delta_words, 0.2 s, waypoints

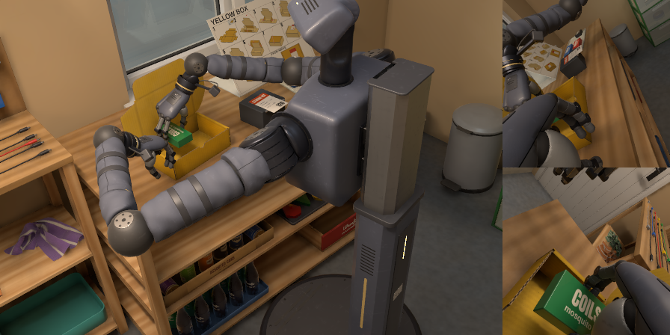R -303 953 1420, -15 98 15, -69 0 -72, 53, tips 15 14 124, 24 82 125, 7 82 125, -10 42 56, -22 42 51. L -303 922 1193, 9 99 14, -58 17 -80, 30, tips 14 -24 125, 24 -69 125, 7 -69 126, -10 -40 66, -21 -40 60. Base. Camera 1064, -4 62 79, 100 6 0

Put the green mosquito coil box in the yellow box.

R down 23 away 1 tipaway 0 close 15t501515498i500492499m500492498r500500500l500500500 L right 0 close 1t500500500i500500500m500500500l499500499 B500500500
